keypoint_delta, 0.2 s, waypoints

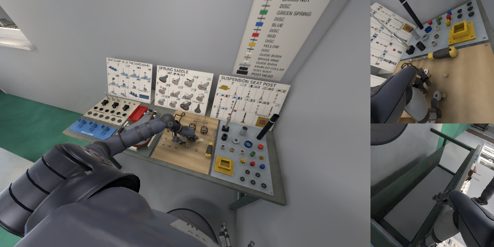R 233 746 -11, 52 30 80, -86 22 47, 96, tips 15 -12 123, 21 106 124, 4 106 125, -13 107 122, -28 104 102. L 18 636 402, -1 100 -7, -97 -3 -26, 18, tips 17 -24 107, 17 -70 108, 6 -43 74, -10 -40 66, -21 -39 60. Head 32 49. Camera 1448, 0 75 66, 100 0 0

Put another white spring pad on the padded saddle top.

R500500500t500500500r500500500 L501507513491494472500498473t500500500i500499500m500500500r500500500l500500500
